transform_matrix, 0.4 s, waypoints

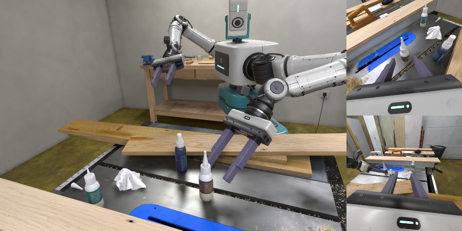R 452 234 234, 31 90 -30, 91 -37 -18, 45. L 345 584 71, 69 33 -64, 42 -91 0, 64. Camera 491 1056 424, -8 -93 -37, -99 12 -8
right matrix: 0.271 0.911 0.312 0.452 0.218 -0.373 0.902 0.234 0.938 -0.176 -0.300 0.234; gripper: 0.045
left matrix: 0.585 0.422 0.693 0.345 0.268 -0.907 0.326 0.584 0.766 -0.005 -0.643 0.071; gripper: 0.064

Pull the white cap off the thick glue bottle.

right matrix: 0.271 0.911 0.311 0.452 0.219 -0.373 0.902 0.235 0.937 -0.176 -0.300 0.234
left matrix: 0.585 0.423 0.692 0.394 0.269 -0.906 0.326 0.603 0.765 -0.004 -0.644 0.043
